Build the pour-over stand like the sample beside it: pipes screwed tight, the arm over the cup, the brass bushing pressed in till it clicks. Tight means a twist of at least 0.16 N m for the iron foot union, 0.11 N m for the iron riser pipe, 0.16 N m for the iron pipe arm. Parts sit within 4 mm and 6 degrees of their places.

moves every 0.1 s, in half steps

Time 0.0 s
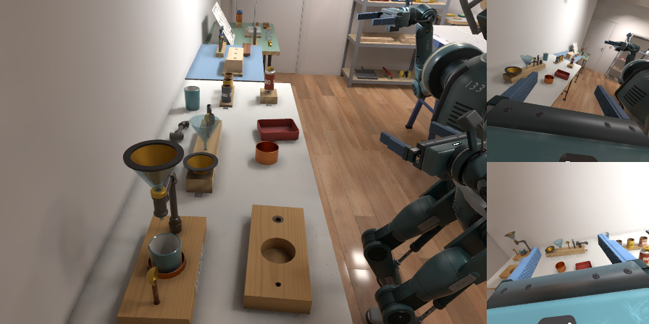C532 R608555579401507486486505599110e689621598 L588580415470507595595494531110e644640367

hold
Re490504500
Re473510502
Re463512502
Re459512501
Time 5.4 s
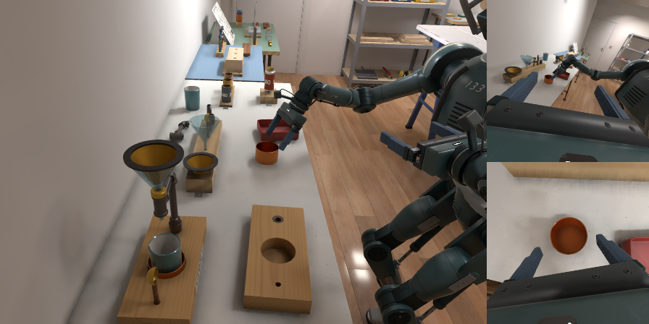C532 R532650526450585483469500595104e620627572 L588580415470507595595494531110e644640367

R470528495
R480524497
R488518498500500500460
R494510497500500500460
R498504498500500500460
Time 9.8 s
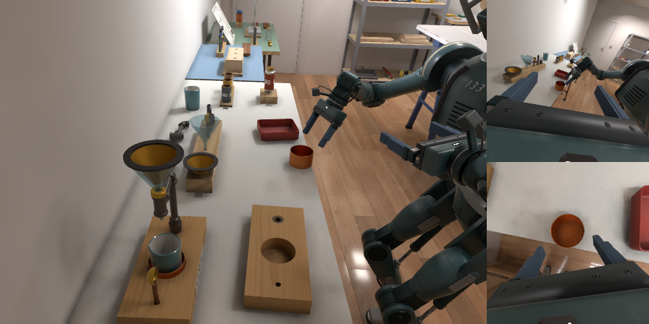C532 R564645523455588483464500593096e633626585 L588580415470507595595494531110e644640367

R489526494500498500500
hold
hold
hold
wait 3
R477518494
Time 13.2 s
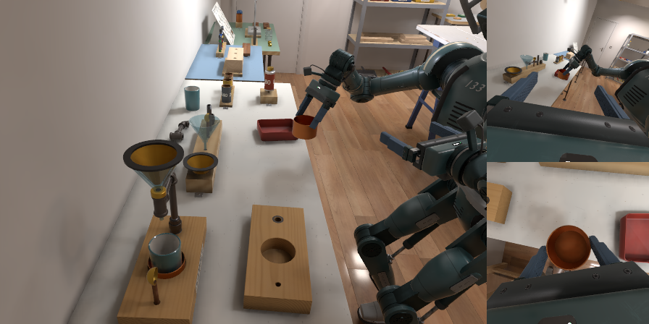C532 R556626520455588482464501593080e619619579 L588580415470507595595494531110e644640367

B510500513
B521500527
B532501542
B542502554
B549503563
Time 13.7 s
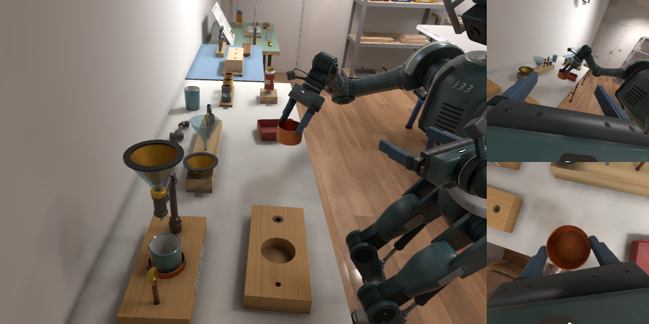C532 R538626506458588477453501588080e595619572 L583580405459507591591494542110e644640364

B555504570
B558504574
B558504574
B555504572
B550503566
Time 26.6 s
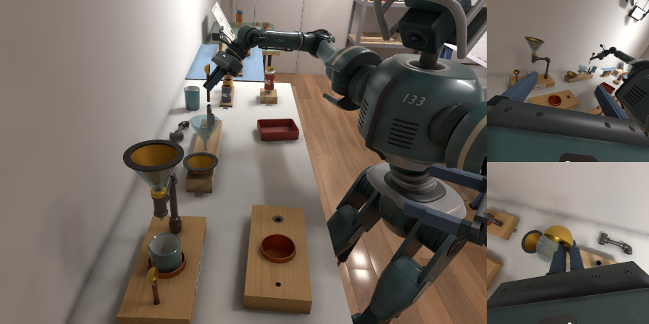C532 R475602535437570465452501588008e576580586 L573580366424507565565494576110e646640354

R514408452500502500500e464500496
R519418436e454502494
R523432423
R527452411
R530470404500500500500
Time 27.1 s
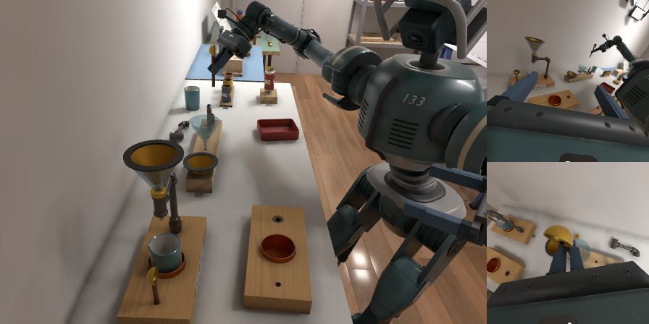C532 R481584515437570466453500588008e562580584 L573580366424507565565494576110e646640354

R533484400
R533492398
R534498396500502500500
R534500396
R532500396e393504421
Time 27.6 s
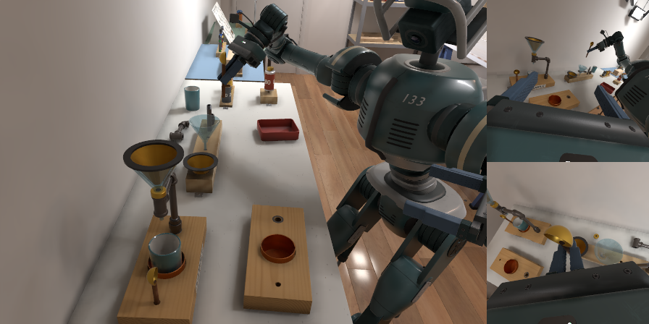C532 R489582487436570467454500589008e537581572 L573580366424507565565494576110e646640354

R534500396e398496408
R534500396e406490395
R534500394e416486387
R534500394e430478383
R534500396498500502500e451460390
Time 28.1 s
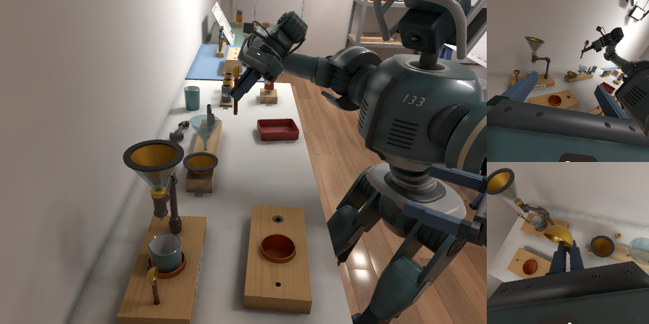C532 R497583462437570467454500589008e513578544 L573580366424507565565494576110e646640354

R534502396e468444399
R534504396e480440401
R534510396e489446395
R533514398500500498500e493460393
R533522400e503462399
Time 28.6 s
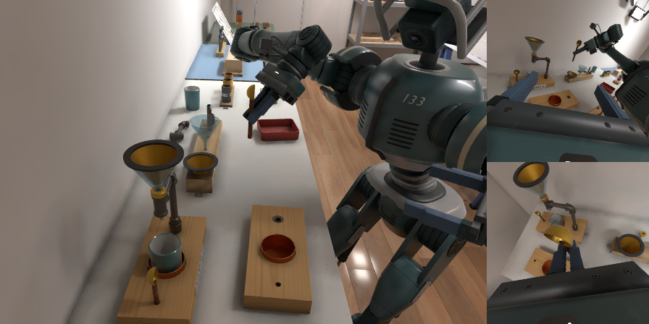C532 R507585431436570468455500589008e507564515 L573580366424507565565494576110e646640354

R533530400e509472398
R532536404
R532542406
R530550408498500500500
R529554412
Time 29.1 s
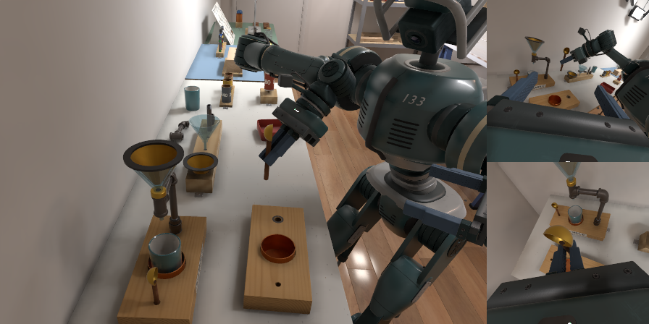C532 R515596405436569468455500589008e510563488 L573580366424507565565494576110e646640354

R528560416
R528566417500500500500
R526568419
R525572421
R525576425
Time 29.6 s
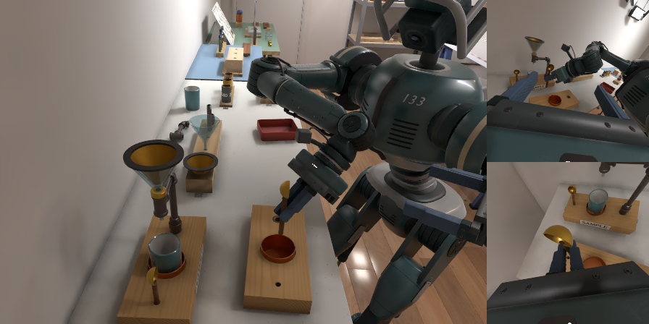C532 R522615383435569468456499590008e518572466 L573580366424507565565494576110e646640354

R524580431498500500500
R520586439
R517590448
R510578467500500498500
R505560485
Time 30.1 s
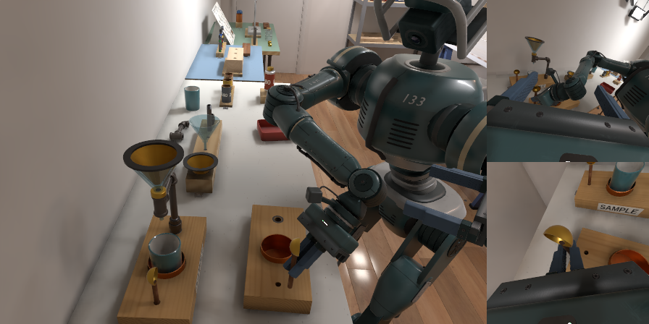C532 R526634370435569469456500590008e528584453 L573580366424507565565494576110e646640354

R501534494
R500512500
hold
hold
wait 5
R498500500
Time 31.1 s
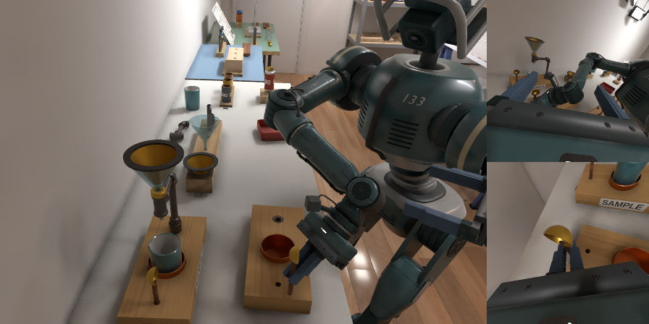C532 R526639369435569468456500590008e529587452 L573580366424507565565494576110e646640354

hold
hold
hold
R488500520
R479502541
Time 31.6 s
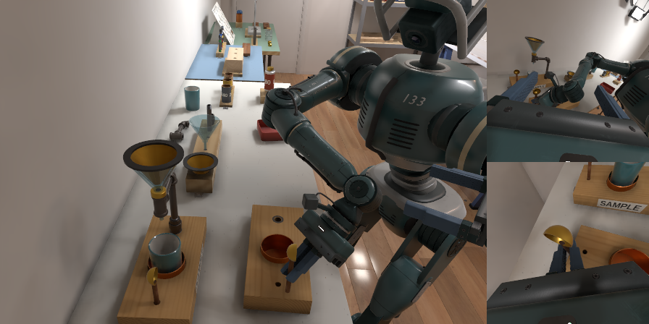C532 R524639372435569468456500590008e528587454 L573580366424507565565494576110e646640354

R478504545e465490537
R484508536
R491514519
R497522506
R500534500
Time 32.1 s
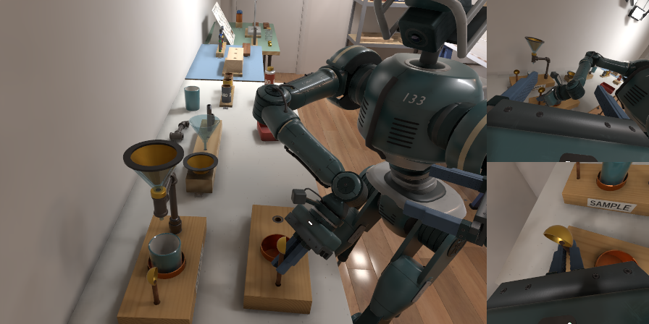C532 R521642378435569468456500590008e522587459 L573580366424507565565494576110e646640355

R502546498
R502546500
R502532500
R502516500
hold
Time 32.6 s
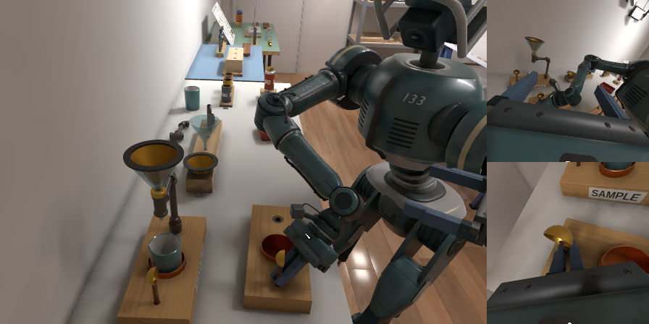C532 R521651378435569468456500590008e523592459 L573580366424507565565494576110e646640355

hold
R502500502500498500521
R504500503
hold
R500498500
hold
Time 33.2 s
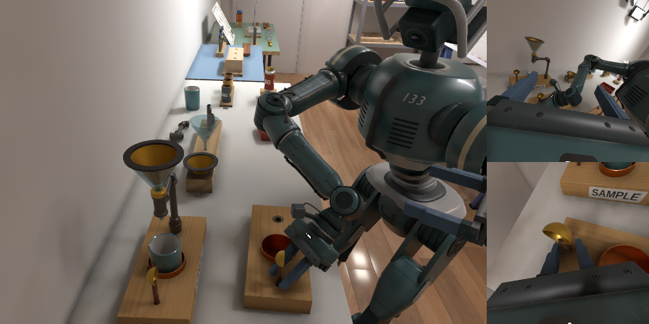C532 R522651378435569468455500589029e523592459 L573580366424507565565494576110e646640355

hold
hold
hold
R520478512
R539456521
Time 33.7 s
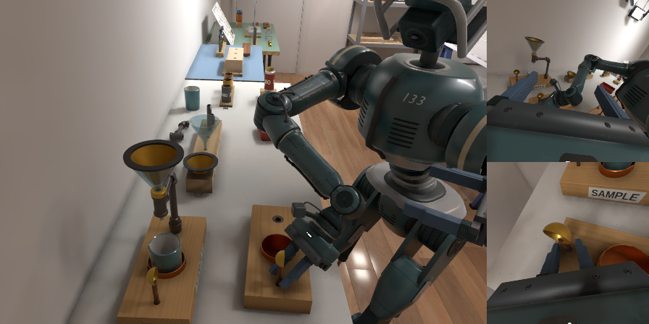C532 R523649379435569468455500590029e523591459 L573580366424507565565494576110e646640355

R542450525
R530456529500502498540
R508462550500506498540
R486464573501510496540e464474545
R467470588501512496540e460474560
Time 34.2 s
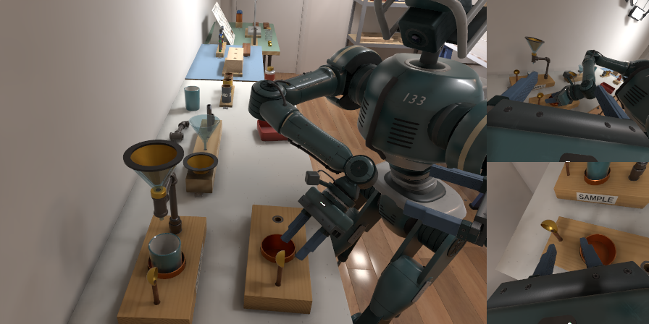C532 R529638389435570469458501591046e518584464 L573580366424507565565494576110e646640355

R456472594501514496540
R449474597501516494533
R447476599503516494500
R447478599503514496500
R447478597501514496500
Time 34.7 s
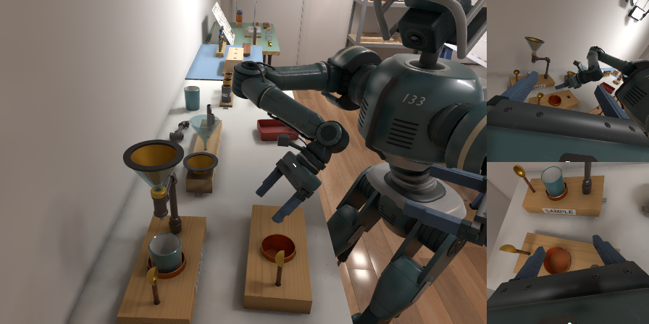C532 R516630417435573479471502596093e507580488 L573580366424507565565494576110e646640355

R447476597501516496500e481480602
R447478599501516496500e491478604
R447476599503516496500
R449476597503516496500
R449476597500516498500
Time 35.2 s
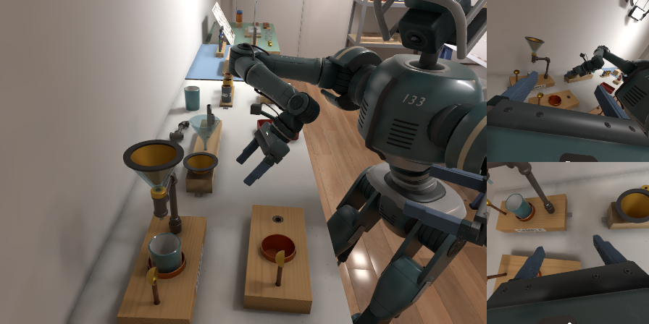C532 R502624444436576488485502599093e505575517 L573580366424507565565494576110e646640354

R449476597500514498500
R449476597500514498500e533490607
R447476597502516498500
R449478597502516498500
R453480600500516498500
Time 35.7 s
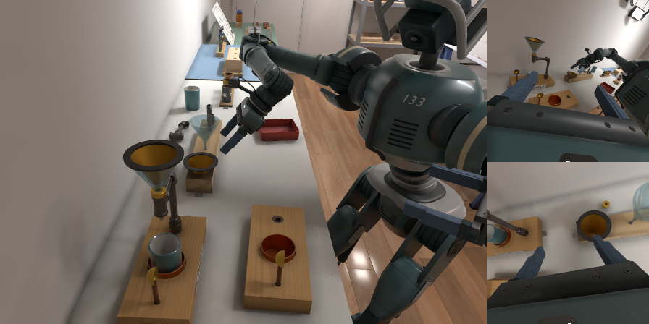C532 R490618467436577496497502600093e514575546 L573580366424507565565494576110e646640354

R457484600500516498500
R459486603502516498500
R462490605502516498500
R466496606500516500500
R470500608500516500500
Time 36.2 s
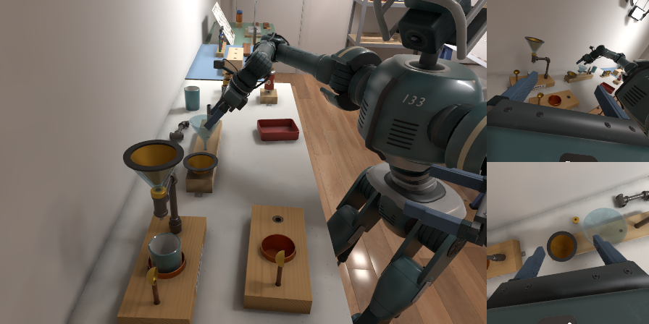C532 R479615499438578506513502599093e531580567 L573580366424507565565494576110e646640354

R474502609502516500500
R478506608502514500500
R482508610502516500500
R485512611502516500500
R486514609502516500500e566518527
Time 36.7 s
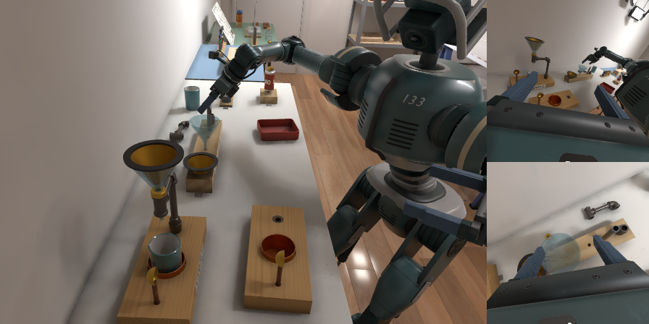C532 R474616526440578515526501597093e550584580 L573580366424507565565494576110e646640354

R486514609500514500500e560520520
R486514609500514500500e554516517
R488516609502516500500e548510514
R488516609502516500500e545514512
R488512609502514502500
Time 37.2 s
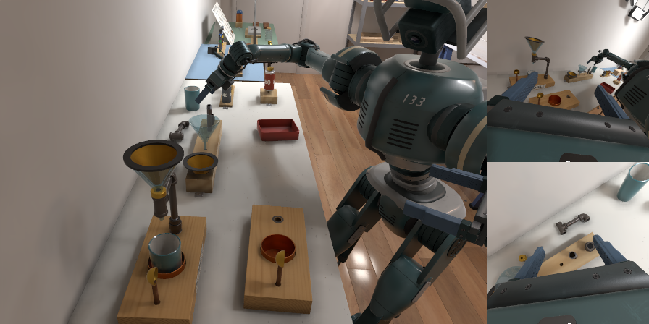C532 R470621559443578525540500592093e564589584 L573580366424507565565494576110e646640354

R487514611502514502500
R488516609502516502500
R486514609502516502500
R486514609502516502500e508502501
R484518609502516502500e496504499
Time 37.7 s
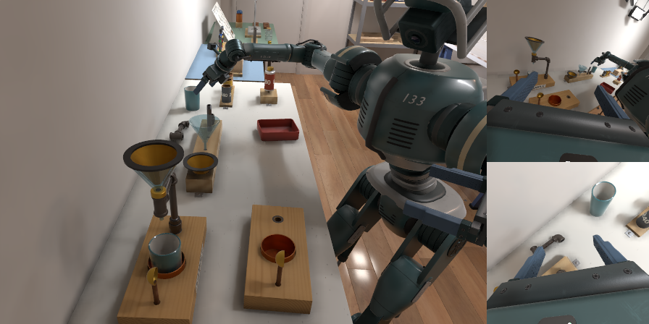C532 R467625589446577534553500585093e570589586 L573580366424507565565494576110e646640355

R480522606502516502500e488502498
R479528604504514503500e478500496
R473536599504514503500
R468544592503516505500
R468544568501514504500
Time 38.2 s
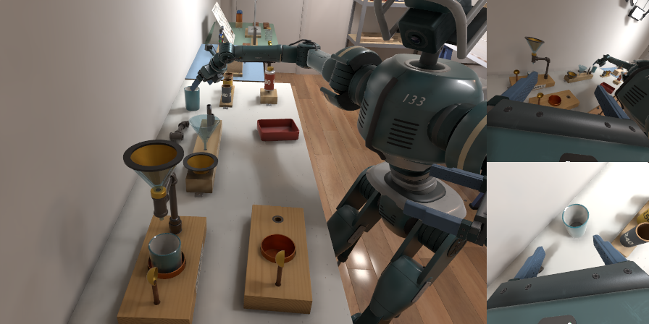C532 R461634617450575543564500577093e563589584 L573580366424507565565494576110e646640354

R475536542502510502500
R485520520
hold
R498502498
hold
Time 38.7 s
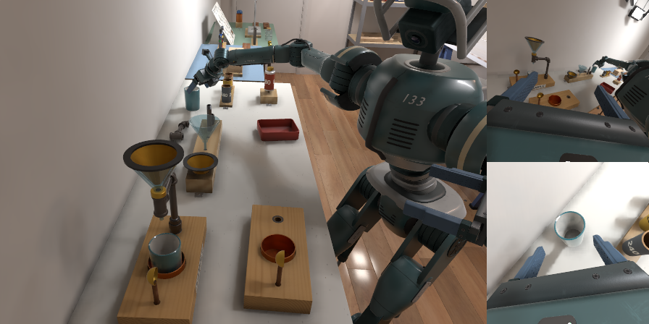C532 R458639623451574545568500574093e558587583 L573580366424507565565494576110e646640354

hold
hold
hold
R491512519500500502500
R482526537
R475538540
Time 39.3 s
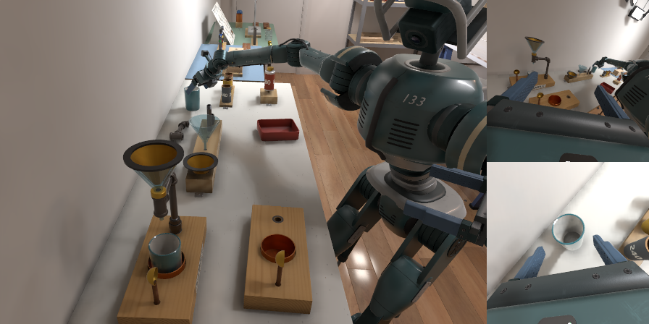C532 R456642627450574545568500574093e554587581 L573580366424507565565494576110e646640354

R475542530
R478536521500500500500
R483524515500500500460
R490512509500500500460
R497506504500502500460
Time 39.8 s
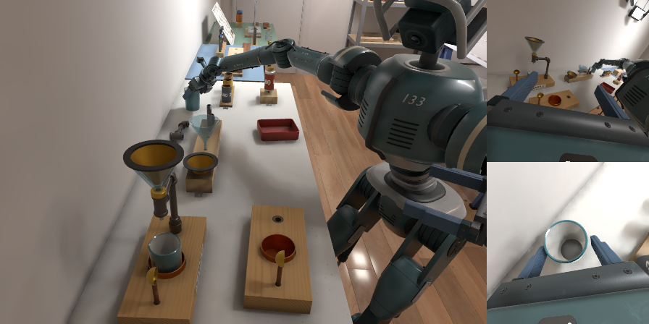C532 R451649632450574545567500574080e543586576 L573580366424507565565494576110e646640354

R500502502500502500460
R500500500500500500460
R500500500500500500490
R500500500500500500490
R500500500500500500490
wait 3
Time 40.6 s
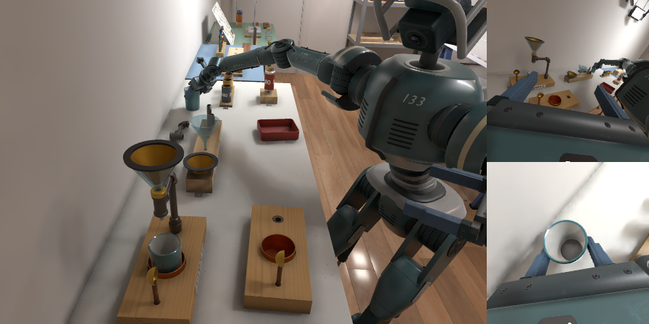C532 R451649632450574546568501573066e542586576 L573580366424507565565494576110e646640354

R501474496500498500500
R502446488500496498500
R509430461499490492500
R513426433500482488500
R518430414500476486500
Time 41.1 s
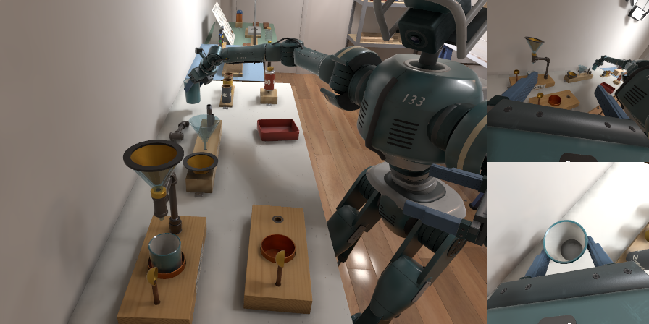C532 R452637624451577541562497578066e551586580 L573580366424507565565494576110e646640354

R522436404501472484500
R523442400499470484500e525512508
R523442398499470484500
R523444398497470483500
R523446398497468483500
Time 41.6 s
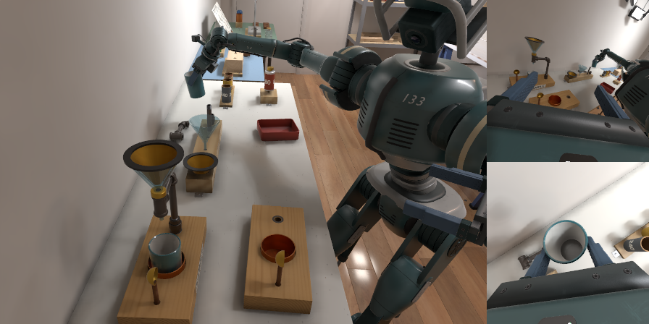C532 R458621599454584528539491592066e557588583 L573580366424507565565494576110e646640355

R522444394496468485500
R524444394498468486500
R523446396498468488500
R523448396496468487500
R524450392494466489500
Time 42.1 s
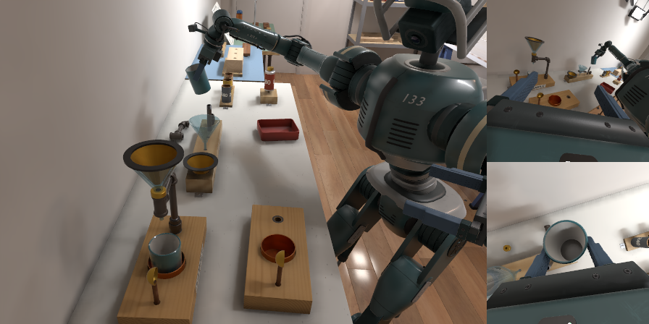C532 R464607574458590515513490599066e554586581 L573580366424507565565494576110e646640355

R524454391496466489500
R527460389496466489500
R527464385493464491500
R527470385493464491500
R530474383493466493500
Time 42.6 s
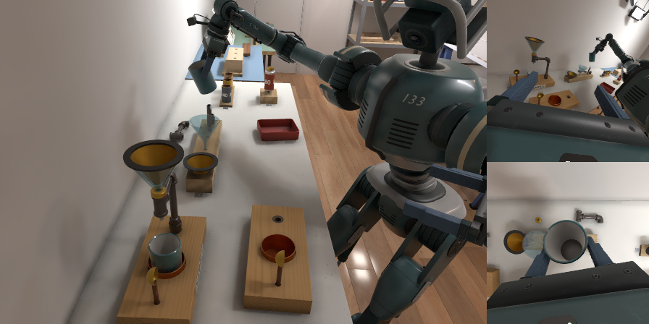C532 R471595542465594497478495597066e545582578 L573580366424507565565494576110e646640355

R530480383493466493500
R530486383493466495500
R532492382493466495500e466480474
R534494384492466497500e468476474
R535498386492466499500
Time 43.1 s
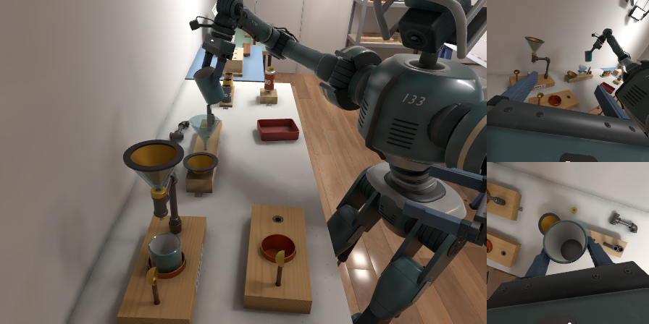C532 R479591511472594481449502586066e536577571 L573580366424507565565494576110e646640355

R537506387490466498500
R541514389490466498500
R546520392490464500500
R550526397489464502500
R553532399488466502500e478492476
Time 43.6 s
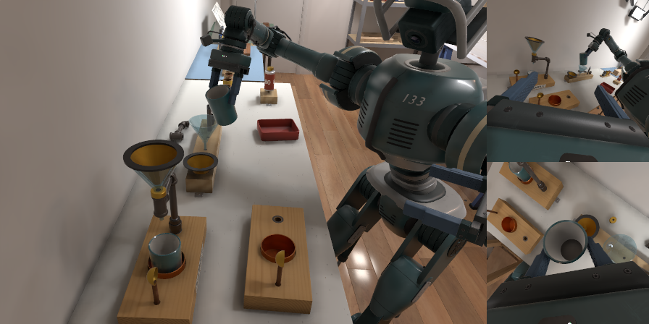C532 R489595484479592467426507567066e528574564 L573580366424507565565494576110e646640354

R557538404488466502500
R560544409487466504500
R561550413487468504500
R562552417487470506500
R562554417487470506500
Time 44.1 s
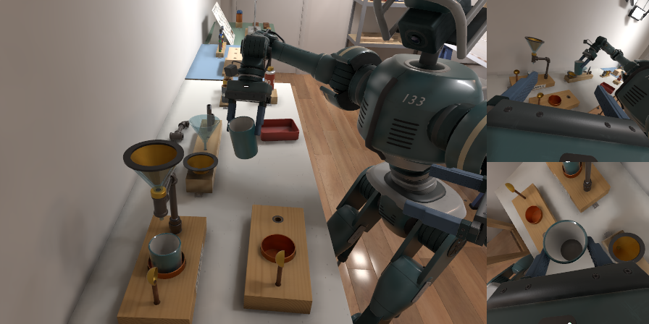C532 R506608457489587452408510538066e521575556 L573580366424507565565494576110e646640354

R564556419485470506500
R564556419485470508500e469512456
R564554419484470510500
R562552419484470510500
R562552423485472508500
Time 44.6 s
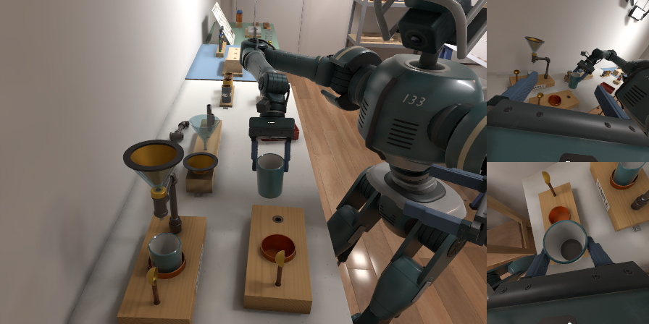C532 R521621437497580440401506513066e512579542 L573580366424507565565494576110e646640354

R551544438487478508500
R536532453489484506500
R518516475493492503500
R506506491
hold
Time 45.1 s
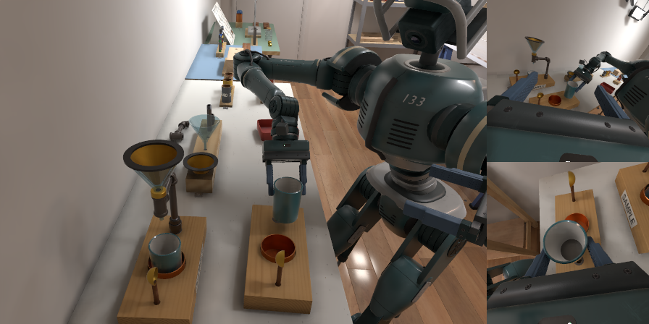C532 R530630424502575433400501497066e508585532 L573580366424507565565494576110e646640354

hold
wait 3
R492502474
R485504445
R482506424e485500422
R479506419e486496425
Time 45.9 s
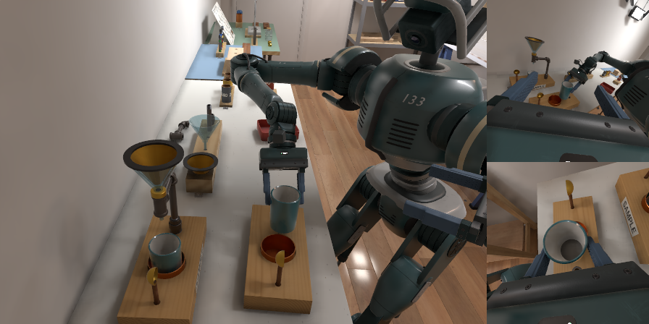C532 R528631414502575434400501498066e505586522 L573580366424507565565494576110e646640355

R483508434
R487510455
R493512479
R499518496
R500534500
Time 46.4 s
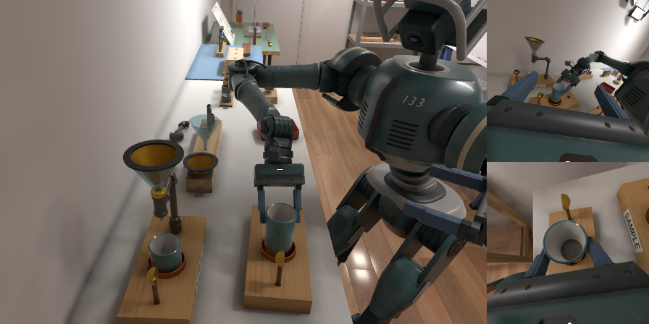C532 R525635404502575433400501498066e504587512 L573580366424507565565494576110e645640354

R500546500
R502546500
R502540500
R500530500
R500520500
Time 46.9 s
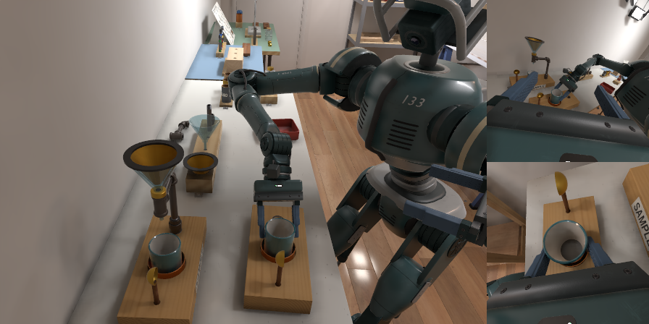C532 R525646404502575433400501498066e505594512 L573580366424507565565494576110e645640354

R500510502
hold
hold
hold
R500498500500500500518
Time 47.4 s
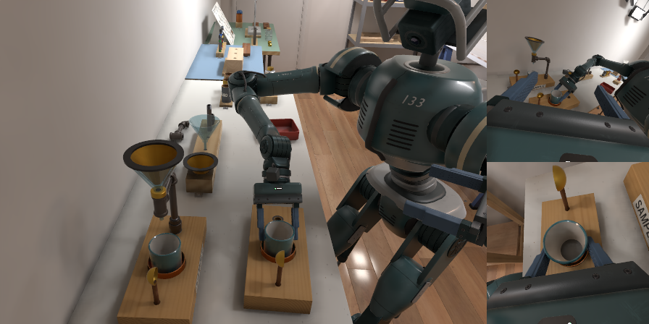C532 R525647404502575433400500498066e505595512 L573580366424507565565494576110e645640354

hold
hold
R500500502
hold
hold
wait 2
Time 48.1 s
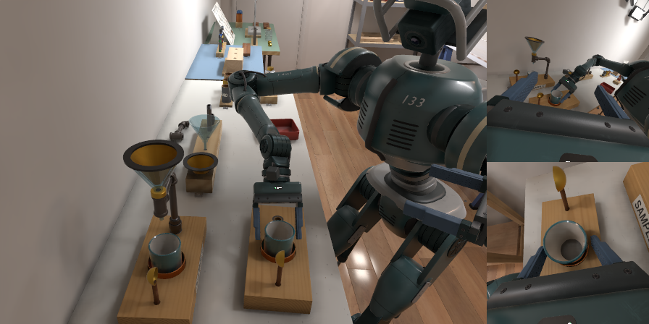C532 R525647404502575433400500498084e505595512 L573580366424507565565494576110e645640354

R501476520
R499454544e501466545
R492442561502500500500e504454563
R488440571504500499463e509452570
R480444582509502497500
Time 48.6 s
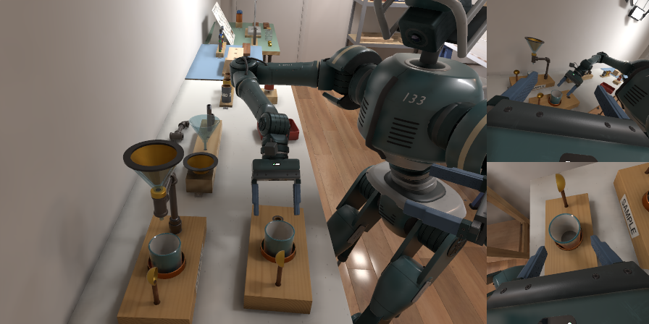C532 R524637414502575434400501498084e506586525 L573580366424507565565494576110e646640355

R475448591511504496500
R470450592513506496500
R468454594515506496500
R468458596515506496500
R467462598515506496500e544484576
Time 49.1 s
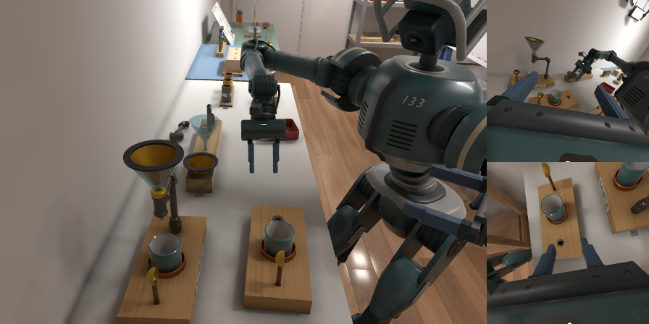C532 R516622441502582443400504503047e515580547 L573580366424507565565494576110e645640354

R467466600515506496500e547484569
R465468602515506496500
R465476602515506496500
R464478604515508496500
R462482605515508496500
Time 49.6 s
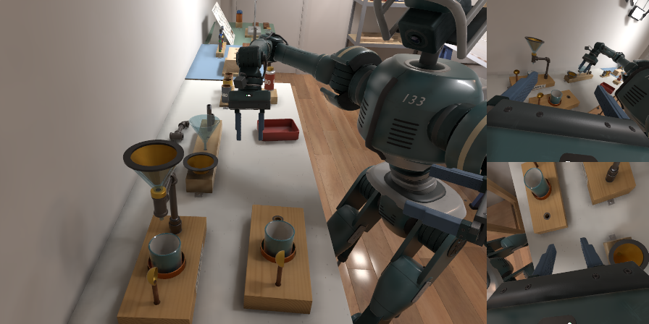C532 R509615466501588452401507509047e528578565 L573580366424507565565494576110e646640355

R462488605515506496500
R462492607514506498500
R464496606514508498500
R464500606514508498500
R464504608514508498500
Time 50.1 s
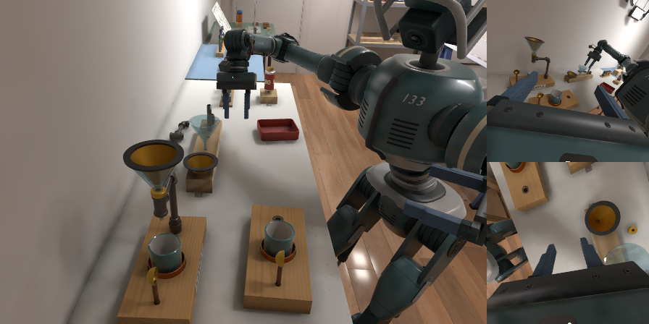C532 R499612497501593464402508517047e541581575 L573580366424507565565494576110e646640354

R463506609514508498500
R464506608514508498500
R464508606514508498500
R464510604514506498500
R464512604514506498500
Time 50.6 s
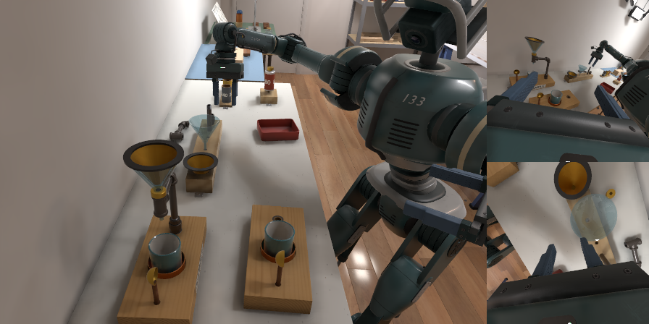C532 R489614526501597476403507525047e548583579 L573580366424507565565494576110e646640354

R464516606512508500500
R464518606512508500500e510506504
R464522604514508500500e500506500
R465530602516508501500e498504500
R467538598516508501500
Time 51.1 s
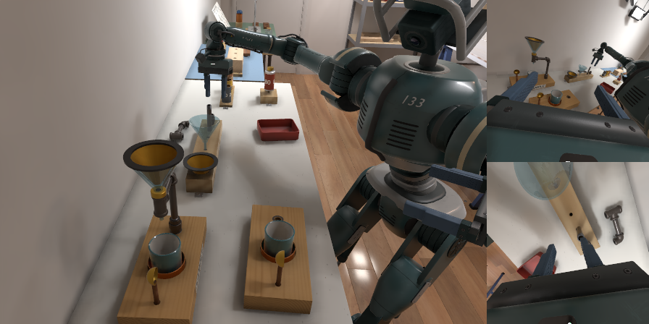C532 R481620554500599487406505532047e550584580 L573580366424507565565494576110e645640354

R471552588516508501500
R474564571516508501500
R482564546512508500500
R492554523508506501500
R497532508506502501500
